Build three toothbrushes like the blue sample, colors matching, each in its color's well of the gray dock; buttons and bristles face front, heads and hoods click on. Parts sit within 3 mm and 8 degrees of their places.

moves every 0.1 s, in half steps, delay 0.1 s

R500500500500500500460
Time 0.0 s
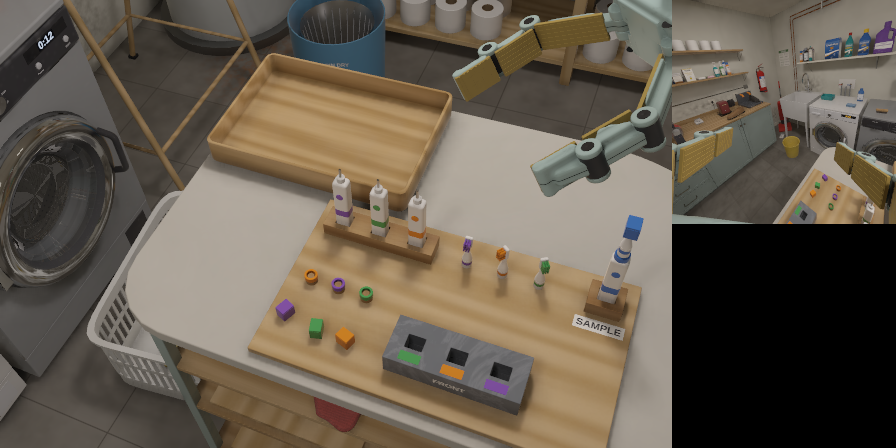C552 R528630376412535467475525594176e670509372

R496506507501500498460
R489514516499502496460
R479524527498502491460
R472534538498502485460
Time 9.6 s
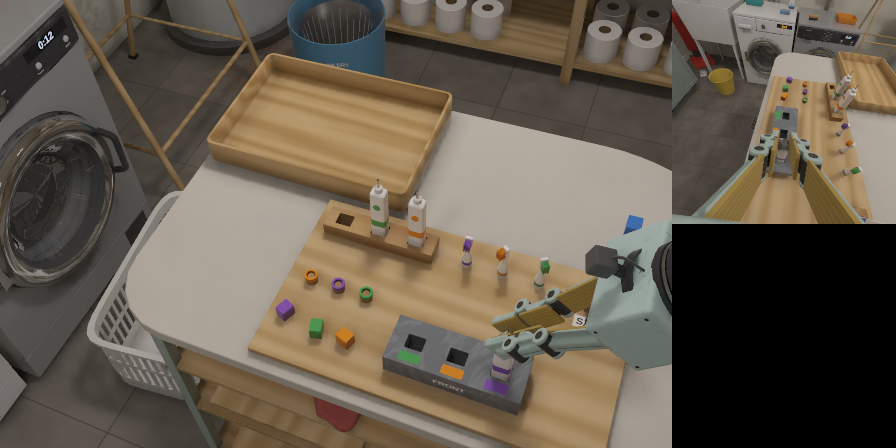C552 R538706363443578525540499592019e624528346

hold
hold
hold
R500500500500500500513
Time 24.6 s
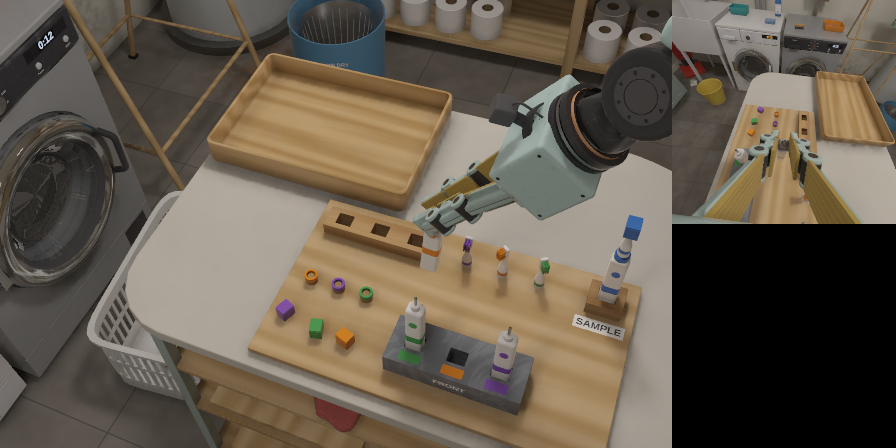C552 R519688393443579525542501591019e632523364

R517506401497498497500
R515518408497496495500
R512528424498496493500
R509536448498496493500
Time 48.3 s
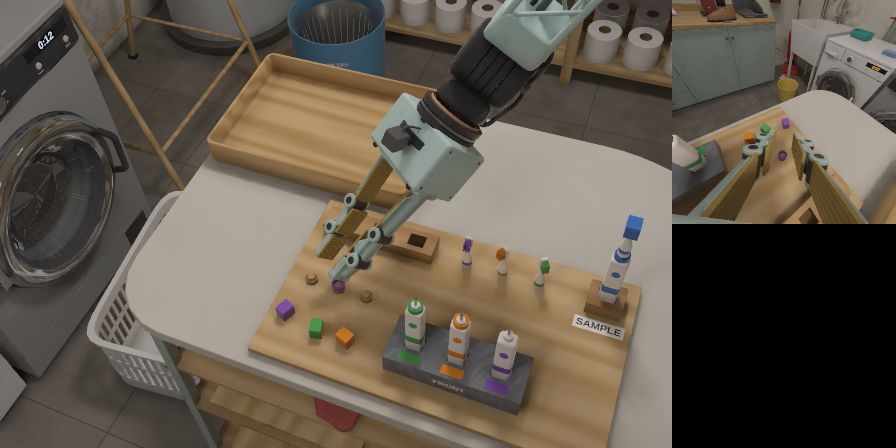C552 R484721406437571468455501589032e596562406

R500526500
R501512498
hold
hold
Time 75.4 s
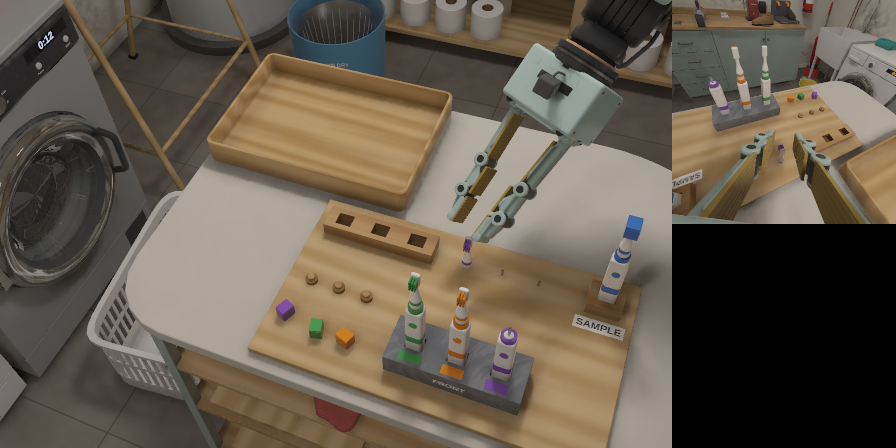C552 R534713415443570457440500580037e621547422

hold
hold
hold
R500516500
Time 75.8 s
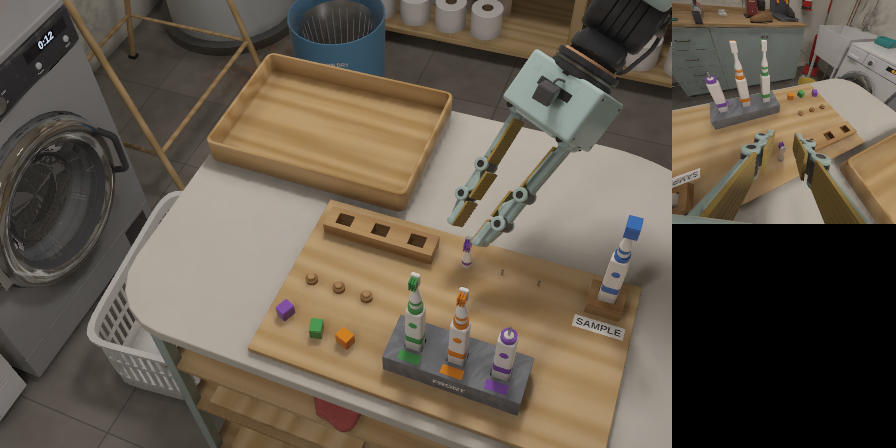C552 R534714415443570458440500580037e621547421

R500532500
R499548502500502500500
R500556500
R500554500
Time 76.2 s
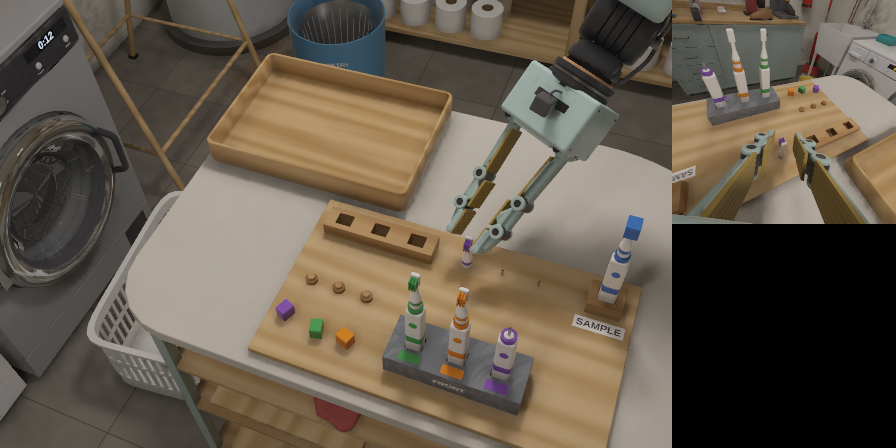C552 R534722415443571458441500581037e616554425

R500546500
R502530501
R500520500
R500508500
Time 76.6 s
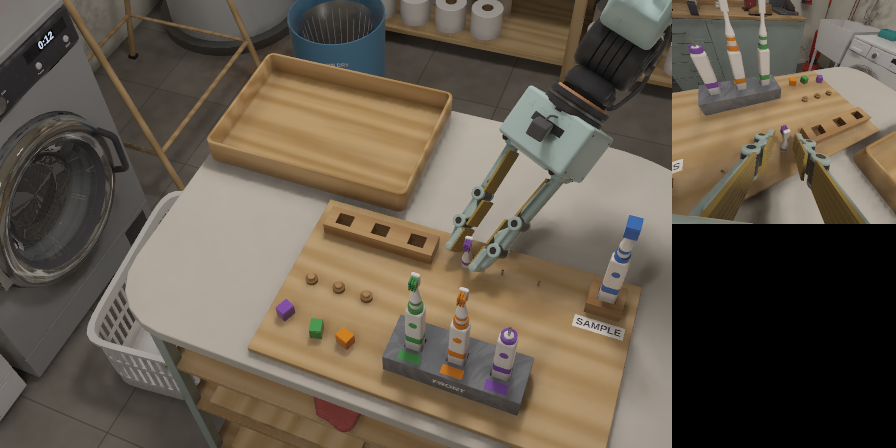C552 R534731415443570458441500581037e611560429

hold
hold
R500500500501500498471
hold
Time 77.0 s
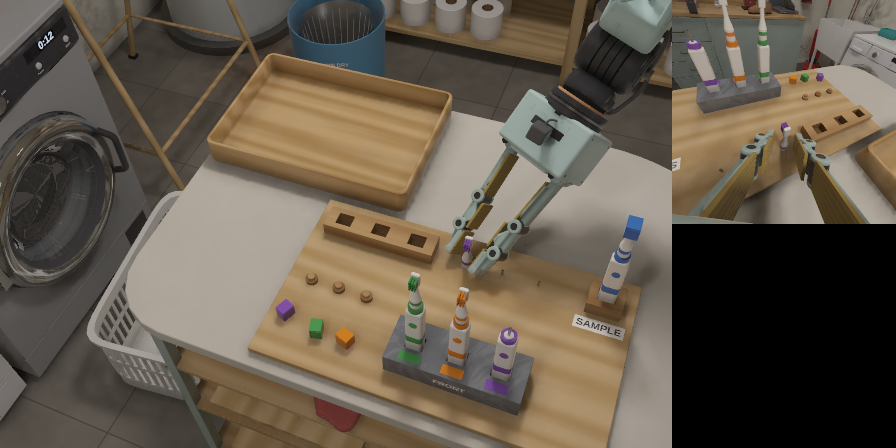C552 R534732415443571458441500581037e611560428

hold
hold
hold
hold
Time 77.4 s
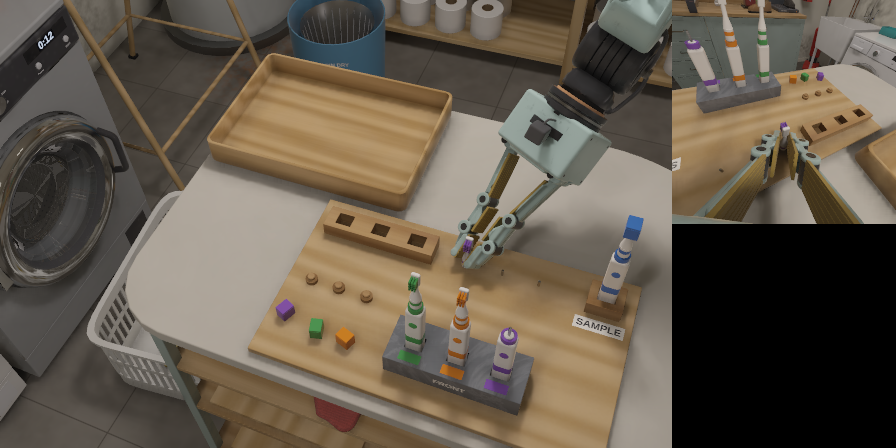C552 R534732415443571458441500581014e611559428

hold
hold
R500486500
R501468498
R503446490
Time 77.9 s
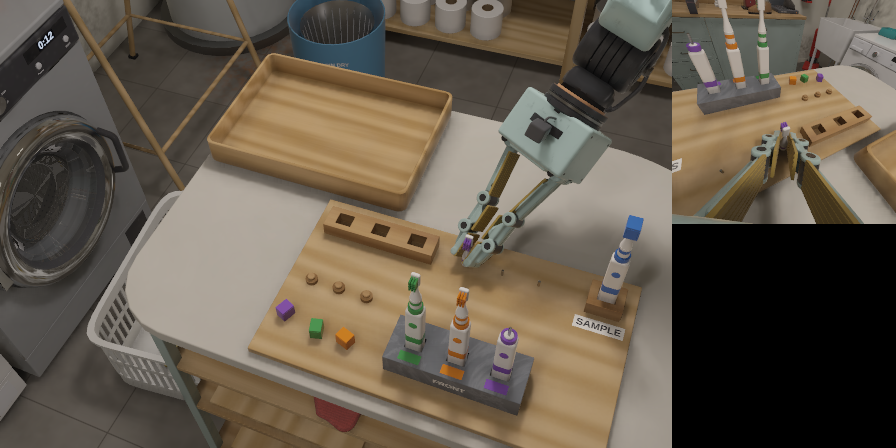C552 R534728415443571458441500581014e613557427

R502434478
R504426457
R506426437
R506430423
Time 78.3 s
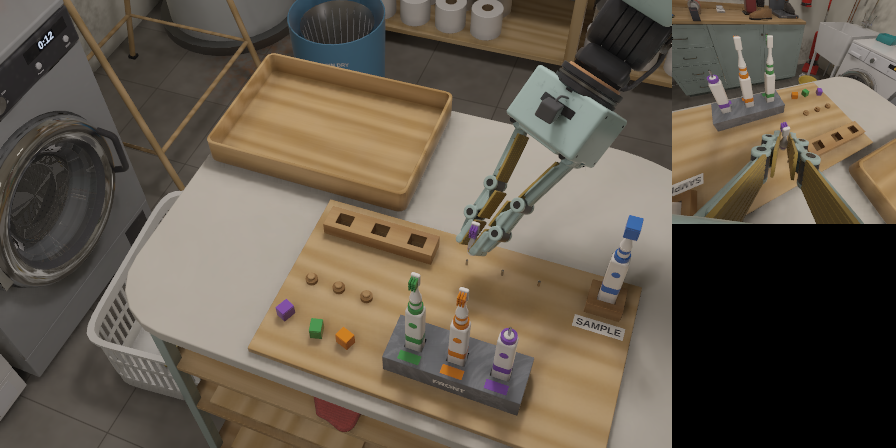C552 R535713407443571459442499581014e621544415

R508436417
R509442415
R509446415
R509448413
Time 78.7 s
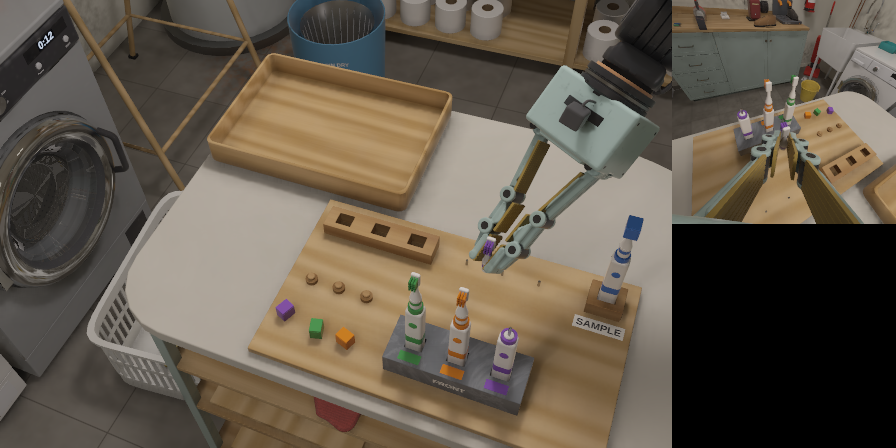C552 R537699388443572460442499581014e629532398

R509454413
R509462421
R507472433498496501500
R505486447
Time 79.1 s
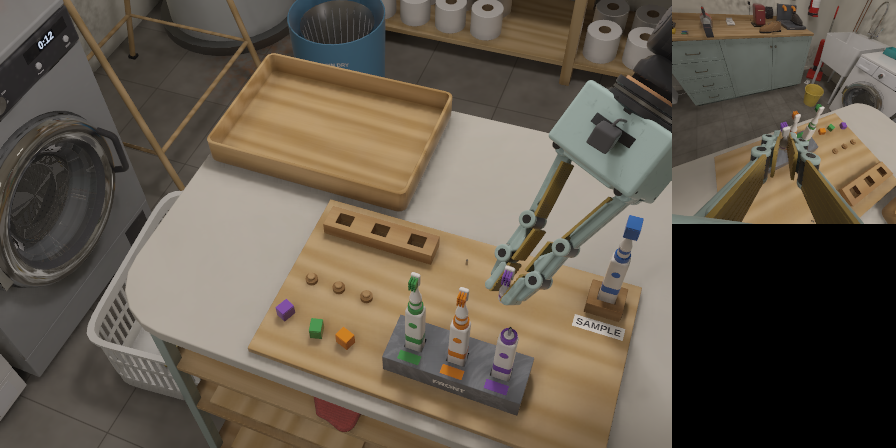C552 R539691371443571460441499581014e635524385

R503502461
R500514479
R500516494
R500512500
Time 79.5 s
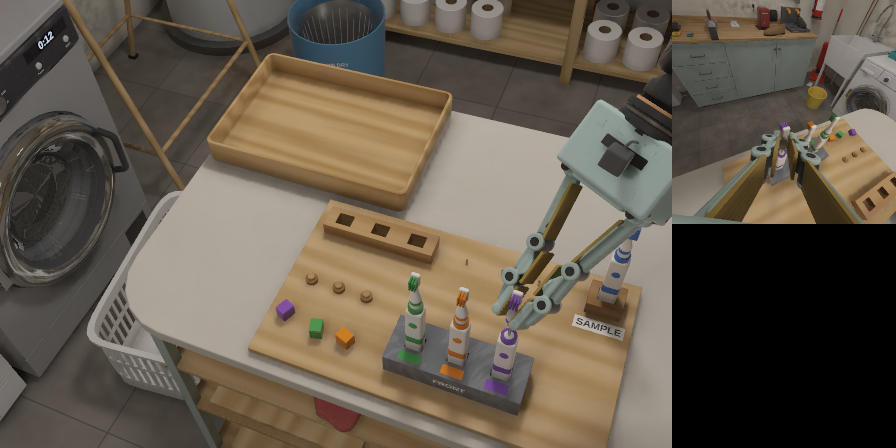C552 R539692365443571458440499580014e633525383

hold
hold
hold
R500502500
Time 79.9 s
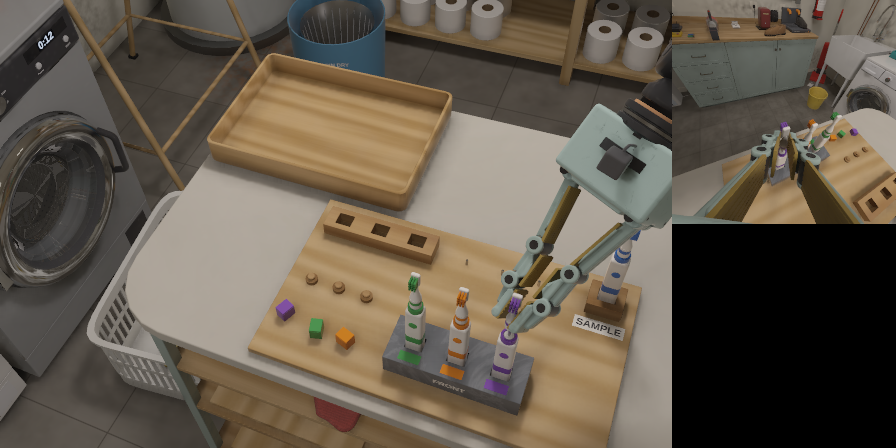C552 R539693365443571458440500580014e633526383

R500504500
R500506500
R500508500
R500508500
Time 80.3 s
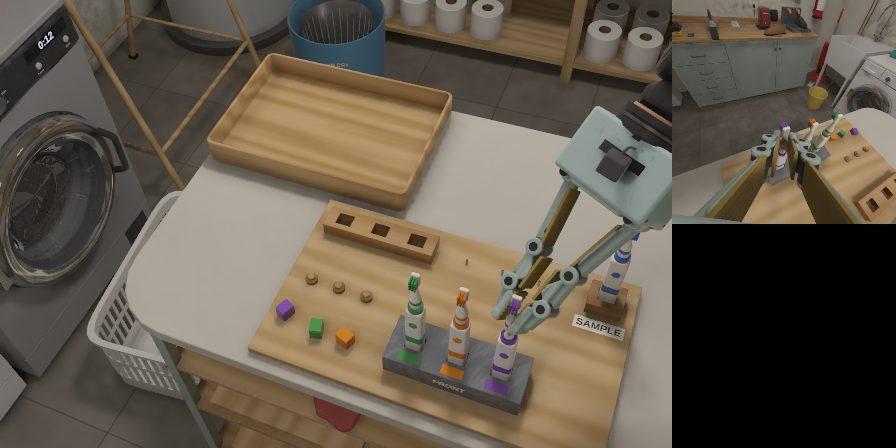C552 R539694365443571458440500580014e631526384

R500506500
hold
hold
hold
R500508500
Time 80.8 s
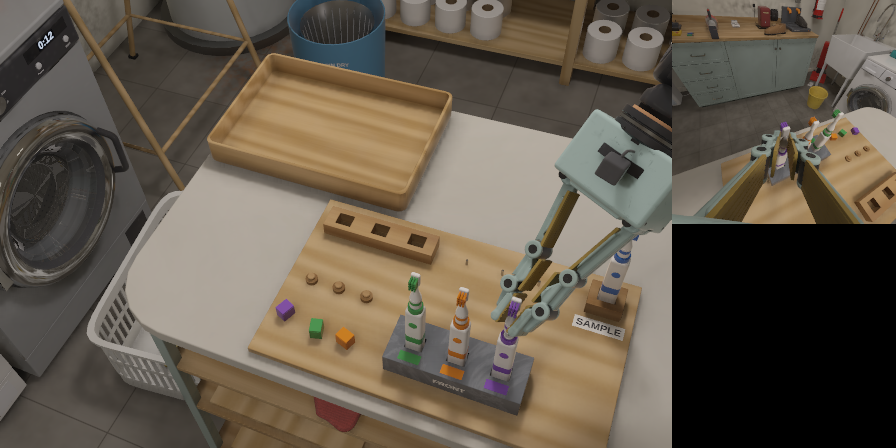C552 R539695365443571458440500580014e631527384

R500514500
R500516500
R501518498
R501518498
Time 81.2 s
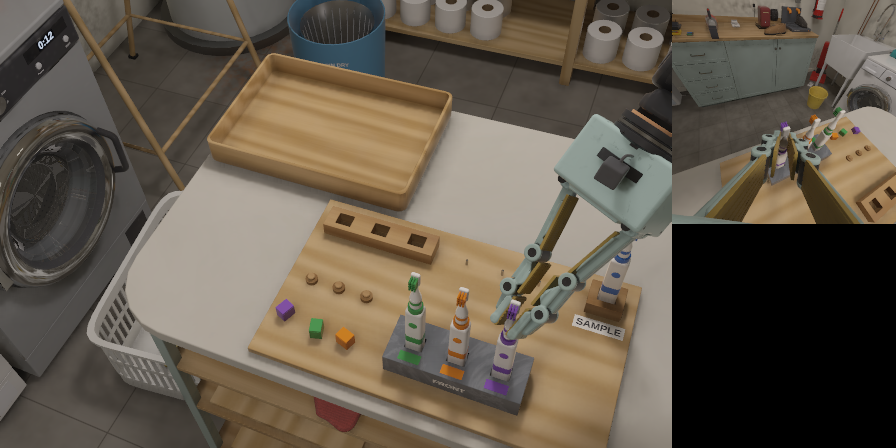C552 R539697365443570458440500580014e628528385

R500522500
hold
hold
R502512499
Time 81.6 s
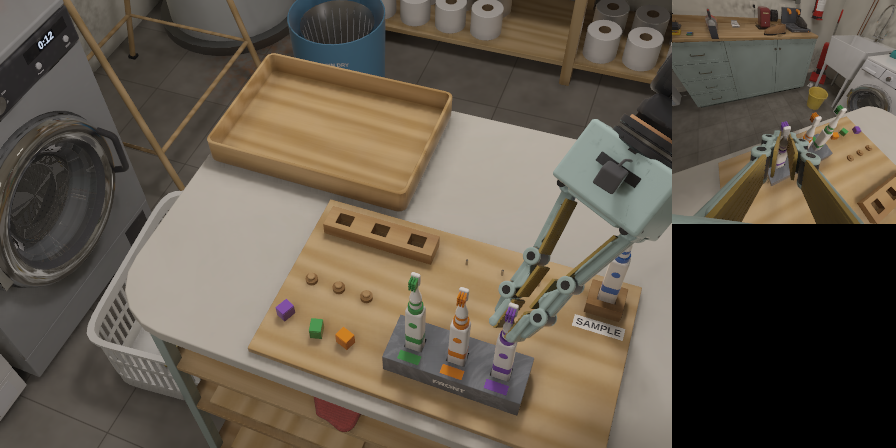C552 R539699365442570458440499580014e627529386

hold
hold
R501506498
R501502498501500496521
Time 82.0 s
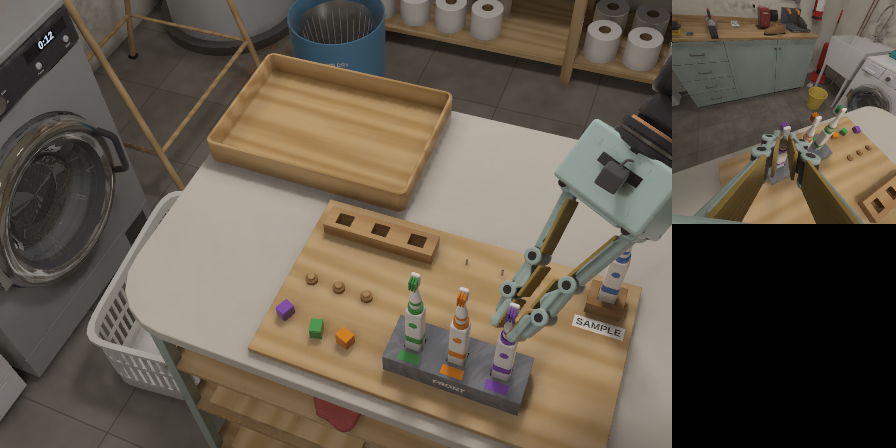C552 R539698365442570458440499580014e627529386

R499500498
hold
hold
hold
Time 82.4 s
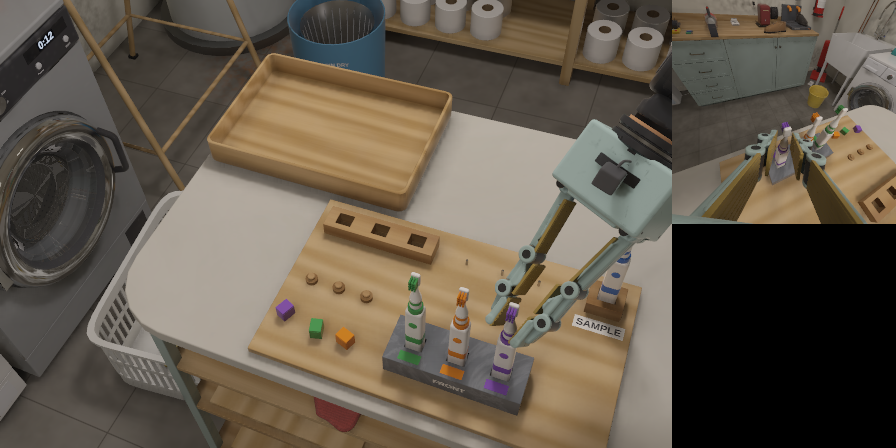C552 R539699365443571458440500580035e628529385

hold
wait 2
R500486500
R500470500
R502452501
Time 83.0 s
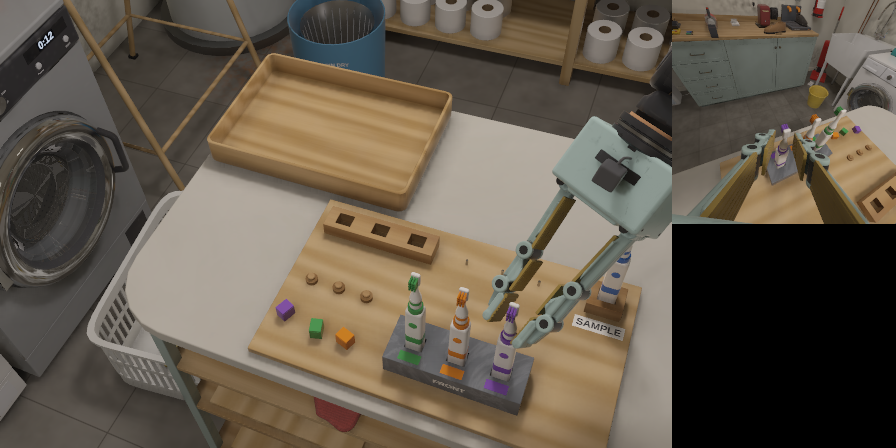C552 R539695365443571458440500580035e631527384

R500444500
R500438500
R498440501
R488448505
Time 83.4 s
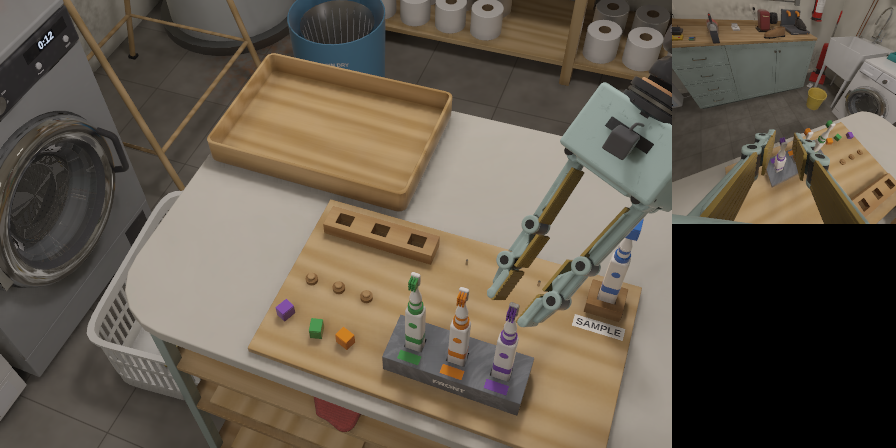C552 R539682365443571459441500580035e642520379

R474456509
R449464518498498501500
R428468524497496503500
R413474532497496503500
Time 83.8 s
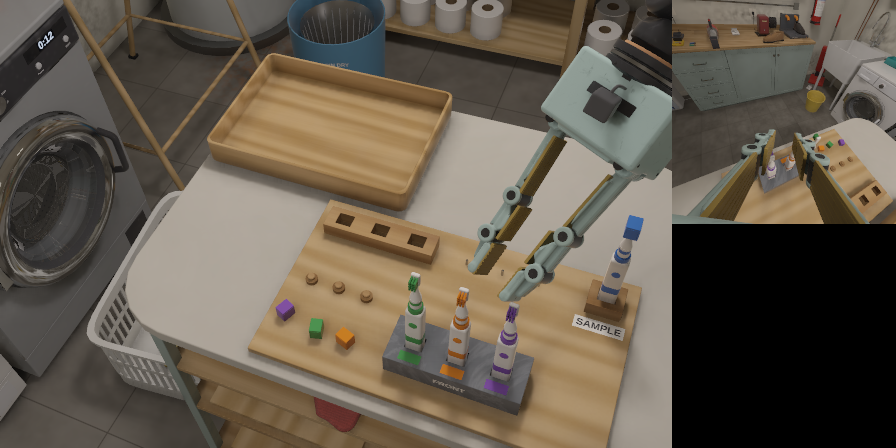C552 R529674369444571457439500579035e643520380

R407478533499496504500
R404484534499496504500
R404494534498496506500
R409516533498498508500
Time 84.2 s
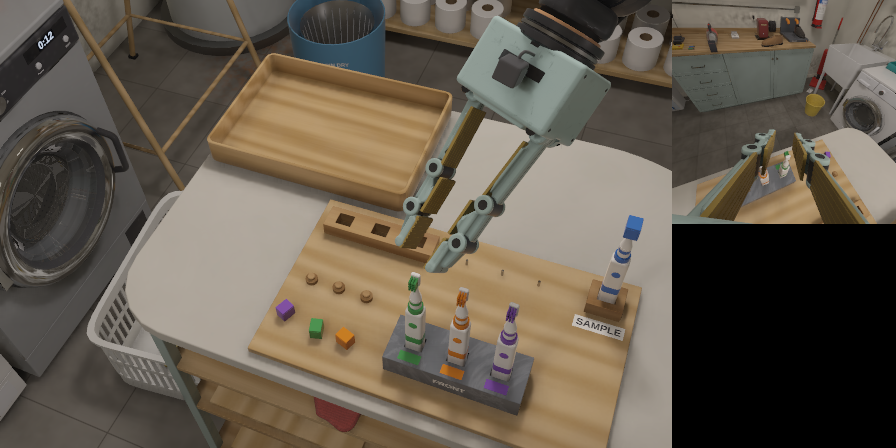C552 R508670376446571454436501577035e631527385

R416540529498498508500
R429566522498496506500
R444582519498496506500
R459592513496498507500
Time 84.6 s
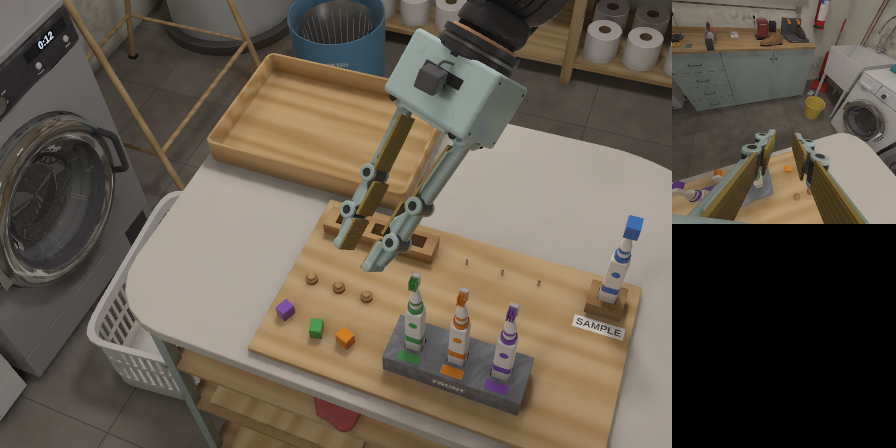C552 R493683382448569450432501573035e614540393

R470598510498498508500
R479604508498498506500
R486604504499498504500
R493596504
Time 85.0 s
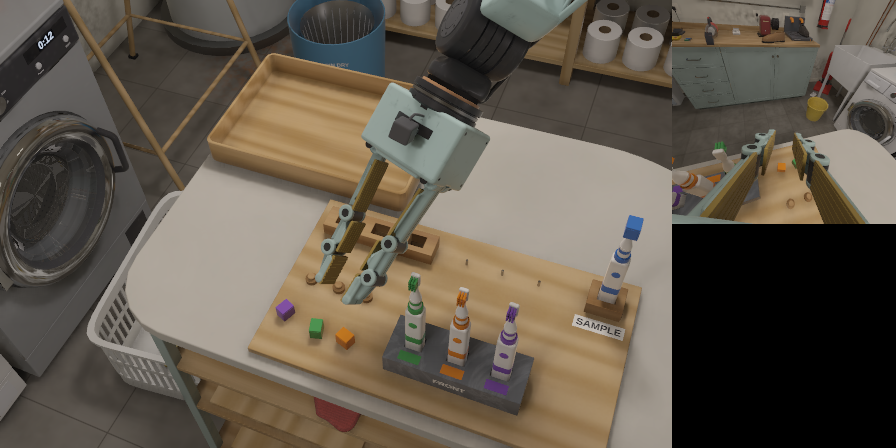C552 R488705383448567447430501571035e599556400

R495586503501500504500
R498570501
R500556500500500500500
R502538499
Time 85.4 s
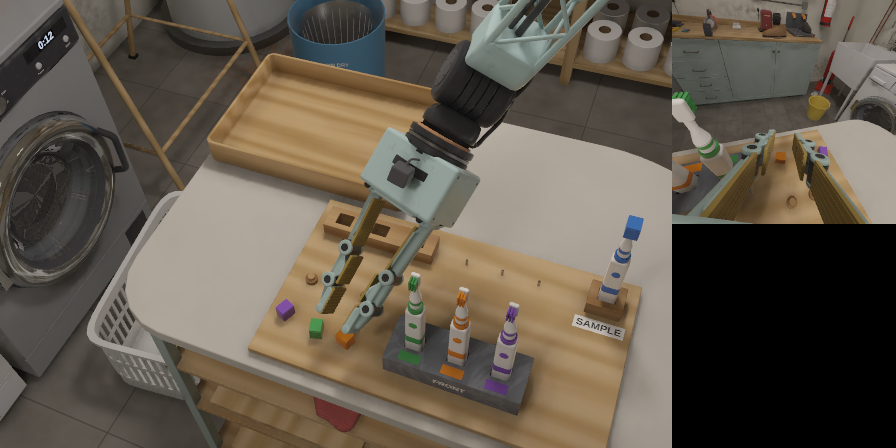C552 R487720384447565446429500570035e591566404

R500526500
R500512500
hold
hold
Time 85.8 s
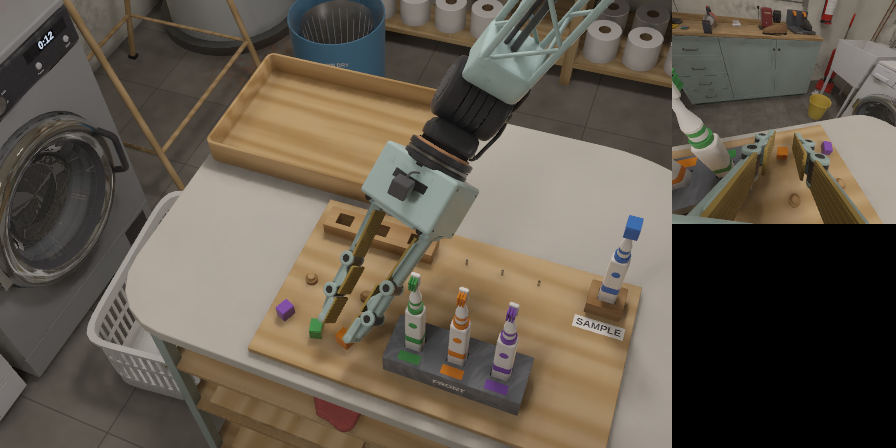C552 R487724384447566446429500571035e590569405

hold
R500512500500496500500
R499526502500494500500
R499528502
R502518501
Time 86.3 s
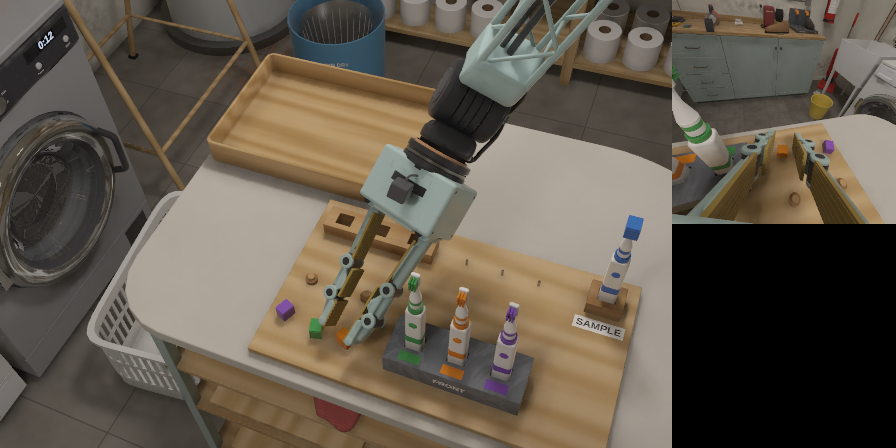C552 R487728384449566445427501569035e587572406

R502510501
hold
hold
R500498500502500501476
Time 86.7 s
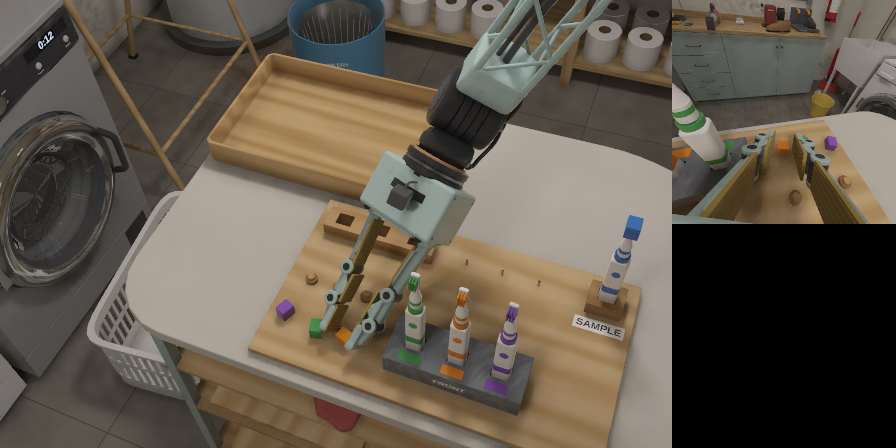C552 R487730384448566445427500569035e587573406

R500500500
R501500498500500500500
hold
hold
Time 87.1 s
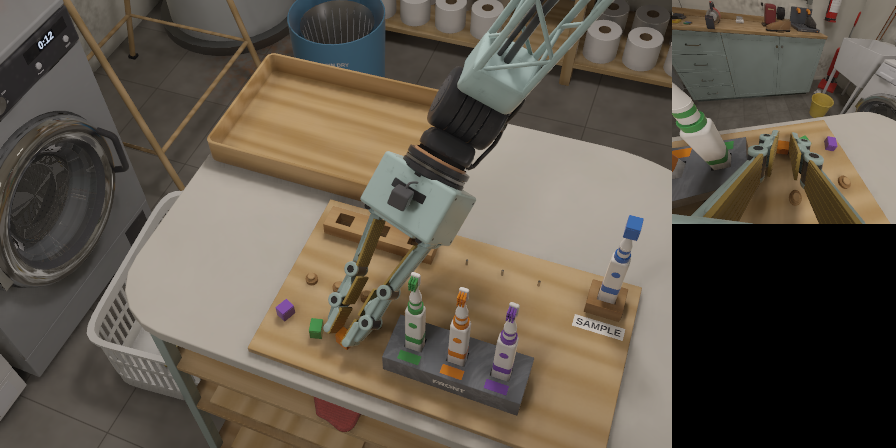C552 R487729384448566445427500569021e587573406

hold
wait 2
R500486500500502500500
R500468500501504498500
R502446501504510495500
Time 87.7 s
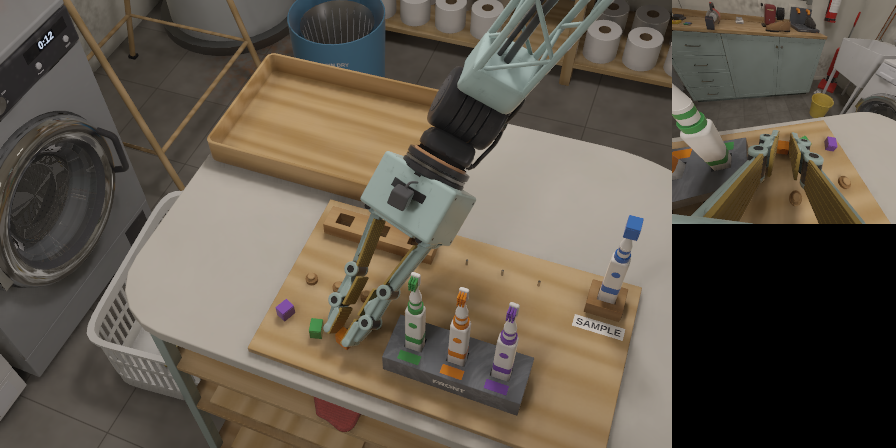C552 R487728384448566446428500569021e589570405

R500430500505516491500
R502416499506524487500
R504412499506530485500
R507414498506532485500
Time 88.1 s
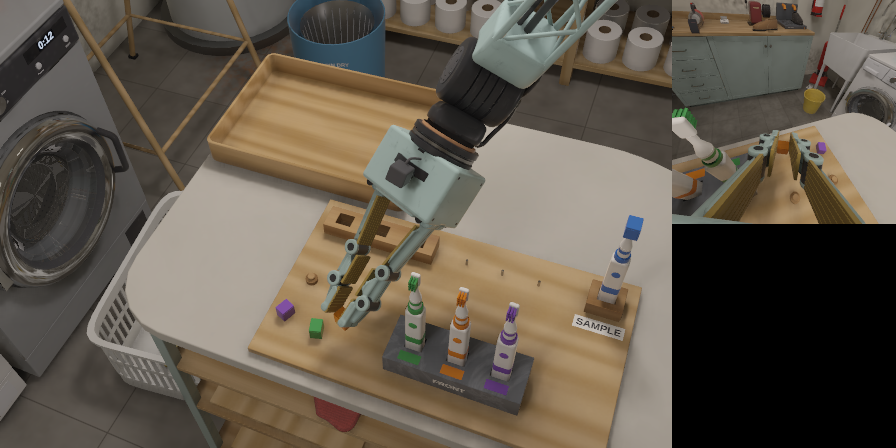C552 R487711384445571455439503579021e600553395

R507422498506532487500
R507426496505532489500
R512430495505534491500
R514432494502536492500
